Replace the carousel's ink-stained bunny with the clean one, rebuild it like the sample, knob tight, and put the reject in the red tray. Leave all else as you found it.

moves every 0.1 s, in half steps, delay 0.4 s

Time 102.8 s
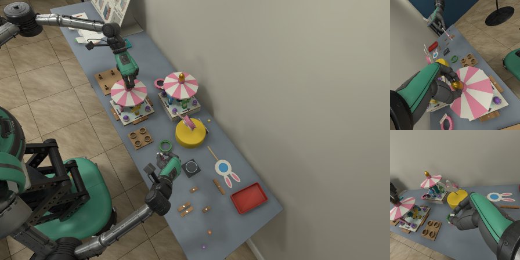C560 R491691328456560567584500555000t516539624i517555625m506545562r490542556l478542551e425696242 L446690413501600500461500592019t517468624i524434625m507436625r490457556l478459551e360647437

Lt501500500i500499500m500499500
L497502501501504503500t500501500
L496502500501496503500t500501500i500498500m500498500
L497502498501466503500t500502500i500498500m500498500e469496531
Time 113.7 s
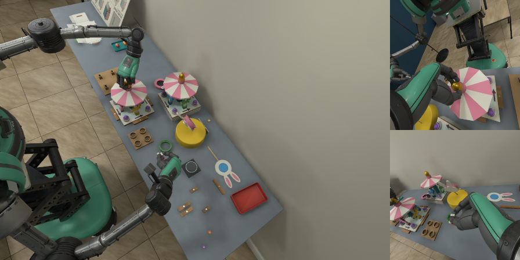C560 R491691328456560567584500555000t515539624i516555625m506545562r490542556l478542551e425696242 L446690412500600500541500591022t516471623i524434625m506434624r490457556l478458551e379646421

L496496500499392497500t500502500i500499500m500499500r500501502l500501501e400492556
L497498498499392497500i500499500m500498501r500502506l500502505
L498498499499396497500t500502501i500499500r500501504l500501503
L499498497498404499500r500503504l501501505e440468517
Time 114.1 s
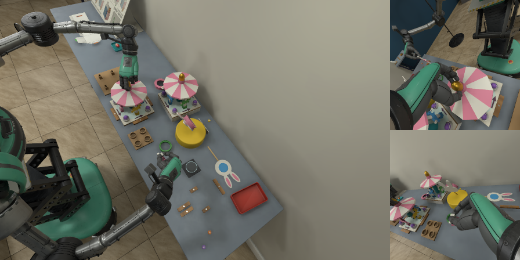C560 R492691328456560567584500555000t515539624i516555625m506545562r490542556l478542551e425696242 L446691412500600501495499600028t516474624i524431625m506431624r490457556l478458551e367647432

L499498497498408499500r500502504l501501504
L499498497499410497500i500499500
L499498497499410497500
L499498497500406500500r500500502l500500501e515484494
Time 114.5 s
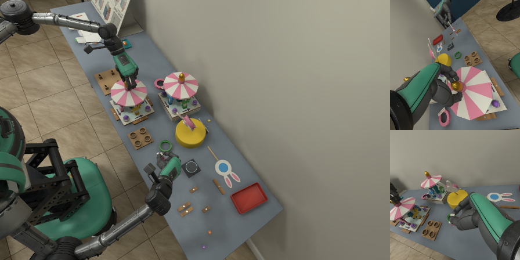C560 R491691328456560567584500555000t515539624i516555625m506545562r490542556l478542551e425696242 L446690413500600501425499566032t515476624i524430625m506429625r490458560l478460555e348644442

L501498498500400500500
L503498499500396500500r500499501
L503498499502394501500r500499501
L501498498502394501500e587484459
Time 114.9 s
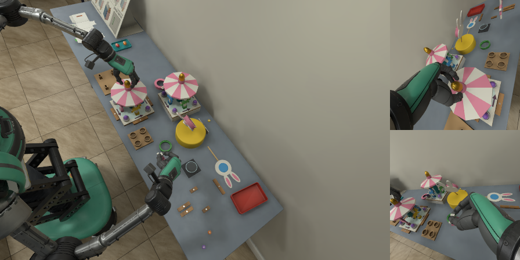C560 R491691328456560567584500555000t515539624i516555625m506545562r490542556l478542551e425696242 L445690412500600500400500505033t515477624i524429625m506429625r490460564l479461559e342637443

L501498498502392501500e586482452
L500498500502392501500e586486445
L500500500501398503500
L499500497501434503500
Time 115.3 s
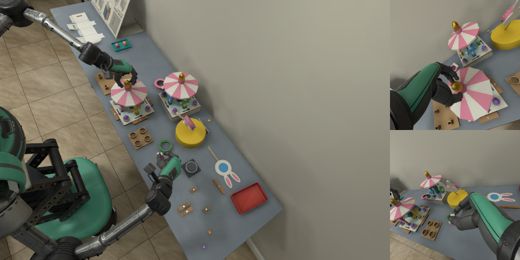C560 R491691328456560567584500555000t515539624i516555625m506545562r490542556l478542551e425696242 L446690412500600499425499434034t515477624i524429625m506429625r490460566l479461559e353634439

L499500497501474503500
hold
hold
L498500499500502500500t500497500i500502500m501502500
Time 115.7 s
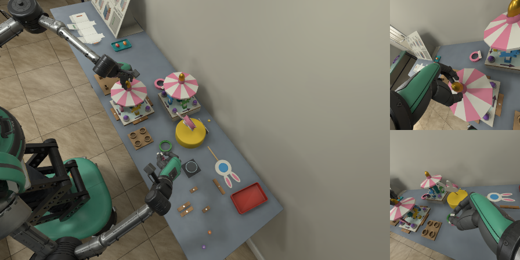C560 R491691328456560567584500555000t515539624i516555625m506545562r490542556l478542551e425696242 L446690412501600499493499400034t515477624i524429625m506429625r490460566l479461559e370632428

L498500499500504500500t500492500i500507500m501507500
L498500499500504500500t500495500i500506500m500505500
L497500501500512500500t500493498i499503499m500503499r500500499
L499500502499548502500t501487496i499505498m499506497r500500497l500500498e467486523
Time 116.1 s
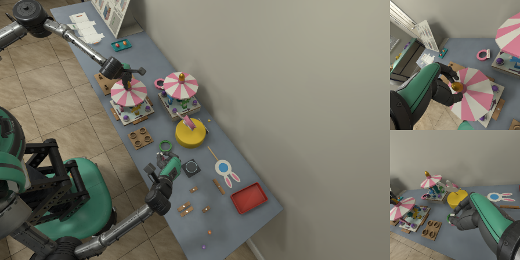C560 R491691328456560567584500555000t515539624i516555625m506545562r490542556l478542551e425696242 L446690412500600500505500400034t515477624i524429625m506429625r490460566l479461559e372633426

L499500502499584502500t501480493i498509497m499509496l501500497
L497500501500602500500t501480494r500500497
L496500503498606499500i499509498m500509497r500500497l501499498e413508550
L496500503498606499500r500500497l501500498
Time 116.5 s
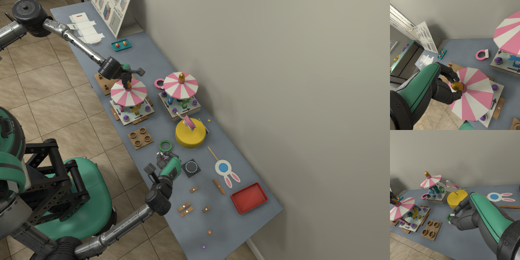C560 R491691328456560567584500555000t515539624i516555625m506545562r490542556l478542551e425696242 L446690412501600500499500400023t516471624i524434625m506434625r490460566l479461559e371633427

L499500502500606500500r500500497l500500498
L499500502500602500500r500500497l500500498e436516524
L499502502498596499500
L499502502498592499500t500481494r500499497l500499498
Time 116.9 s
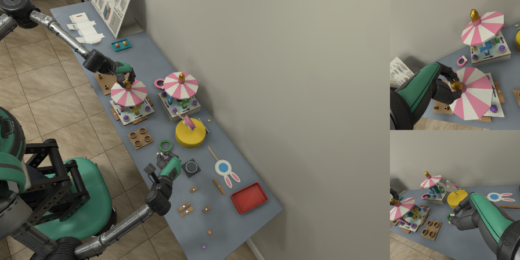C560 R491691328456560567584500555000t515539624i516555625m506545562r490542556l478542551e425696242 L446690412500600499435499424019t516469624i523435624m505435624r490460562l479460556e356632437

L501502503498590499500
L502502501497588501500
L502502501497590501500t500481493r499499499l500499499e530546496
L502502501497594501500
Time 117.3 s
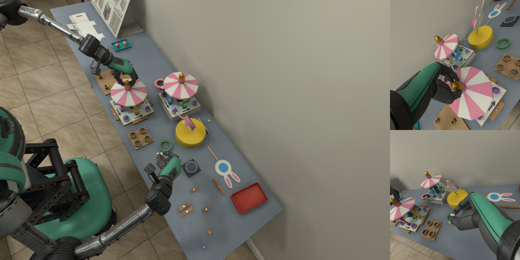C560 R491691328456560567584500555000t515539624i516555625m506545562r490542556l478542551e425696242 L445690412499600500401500490019t516469624i524435625m506435624r491460559l479460554e343636442

L502502501500598500500
L503502499500604500500r500498499
L501502498499606502500
L501502498499606502500e604492441
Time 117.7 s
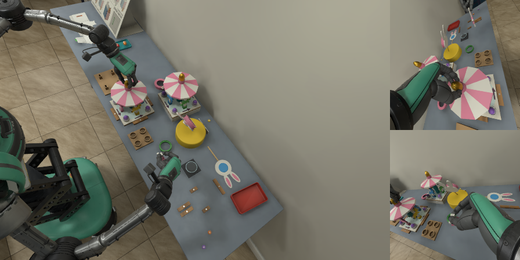C560 R491691328456560567584500555000t515539624i516555625m506545562r490542556l478542551e425696242 L445690412500600500416500554019t516469624i524435625m506435624r490459557l479459552e345643443

L502502497501608503500
L500500496502600501500t500486495i499506498m500507497
L500500496501560503500t500495499i500502500m500502500
L499500497t501500500i500499500m500499500
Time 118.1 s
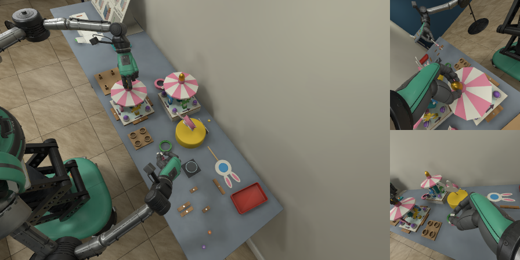C560 R491691328456560567584500555000t515539624i516555625m506545562r490542556l478542551e425696242 L446690413501600499486501599019t516469624i524435625m506435624r490457556l478458551e367648432

L498500499502500501500t500501500i500498500m500498500
L497500501502488501500i500498500m500497500
L499502502502452501500t500501500i500497500m500497500e459498541
L500502500500416500500t500503500i500496500m500496500
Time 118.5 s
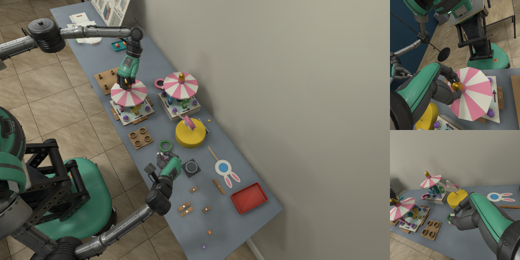C560 R492691328456560567584500555000t515539624i516555625m506545562r490542556l478542551e425696242 L446690412501600499540501591020t516470624i524436625m506435624r490457556l478458551e379647422

L496500503500398500500i500498500m500498500
L496496503501392498500t500504500i500499500r500501502l500501501e395498565
L497498501501392498500i500499500m500499500r500502504
L497498498499394497500t499502500r500503505l501502505e405480539
